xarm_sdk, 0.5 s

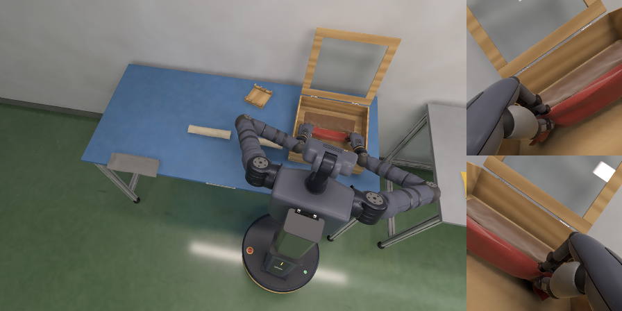R 579 -148 900, 44 22 -87, 85 19 48, 0, tips 14 37 125, 21 50 125, 4 52 126, -12 47 121, -28 49 110. L 556 65 903, 49 -11 -87, -87 -1 -49, 0, tips 14 -40 126, 22 -52 126, 4 -51 126, -13 -47 122, -27 -49 110. Base. Camera -429 104 2341, 43 20 -88, 36 -93 -4
right.set_servo_cartesian([578.8, -147.6, 900.0, 151.0, -5.9, 106.1])
right.set_gripper_position(0)
right.move_thumb(14.4, 37.2, 125.5)
right.move_index(21.3, 49.9, 125.4)
right.move_middle(4.1, 52.4, 125.5)
right.move_ring(-12.3, 47.2, 121.3)
right.move_little(-27.7, 48.9, 109.6)
left.set_servo_cartesian([556.3, 64.7, 903.3, -150.5, -5.7, -92.7])
left.set_gripper_position(0)
left.move_thumb(14.5, -39.9, 125.7)
left.move_index(21.8, -51.9, 126.1)
left.move_middle(4.2, -51.4, 125.6)
left.move_ring(-12.6, -46.8, 121.8)
left.move_little(-27.1, -49.0, 109.7)
base.move(0.0, 0.0, 0.0)

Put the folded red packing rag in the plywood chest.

right.set_servo_cartesian([550.2, -151.1, 886.8, 158.4, -7.1, 105.2])
right.move_thumb(17.3, 59.3, 117.6)
right.move_index(19.9, 39.1, 120.8)
right.move_middle(4.5, 47.4, 123.2)
right.move_little(-27.5, 49.7, 109.6)
left.set_servo_cartesian([526.9, 61.5, 887.8, -158.3, -6.8, -91.8])
left.move_thumb(16.7, -62.4, 117.2)
left.move_index(19.5, -39.1, 120.9)
left.move_middle(4.8, -46.2, 122.6)
left.move_little(-27.1, -49.6, 109.6)
base.move(0.1, 0.0, 0.0)
